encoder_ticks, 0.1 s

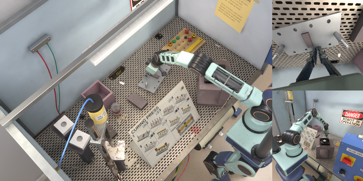R joints -17 64 -19 72 43 27 -40, 742 86 51, 38 10 -92, -27 96 -1, 8. Torso joints 376. Base. Camera -116 819 1746, 42 -30 -86, -70 -71 -9
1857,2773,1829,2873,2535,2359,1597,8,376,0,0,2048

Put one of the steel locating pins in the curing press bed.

1859,2773,1830,2873,2535,2358,1595,23,375,0,0,2048
